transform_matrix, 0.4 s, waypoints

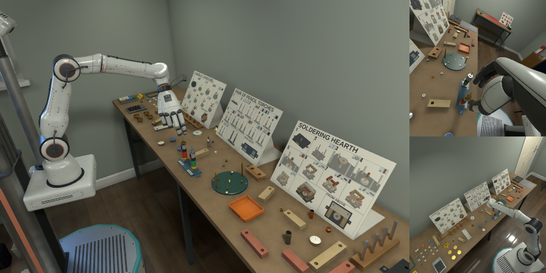R 639 -42 200, 15 -2 -99, -10 -99 0, 53, tips 22 27 177, 34 100 178, 9 101 178, -14 57 94, -31 56 85. Base. Camera 410 -1286 827, 24 85 -48, 95 -30 -7
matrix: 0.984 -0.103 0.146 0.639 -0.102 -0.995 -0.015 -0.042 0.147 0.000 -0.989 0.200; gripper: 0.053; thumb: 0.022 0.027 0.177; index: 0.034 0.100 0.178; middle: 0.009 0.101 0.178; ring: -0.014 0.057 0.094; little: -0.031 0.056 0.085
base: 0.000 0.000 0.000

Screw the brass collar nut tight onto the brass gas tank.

matrix: 0.880 0.461 0.113 0.640 0.458 -0.887 0.057 -0.042 0.126 0.002 -0.992 0.205; gripper: 0.037; thumb: 0.022 0.035 0.176; index: 0.034 0.091 0.177; middle: 0.009 0.092 0.177; ring: -0.014 0.057 0.092; little: -0.030 0.056 0.083
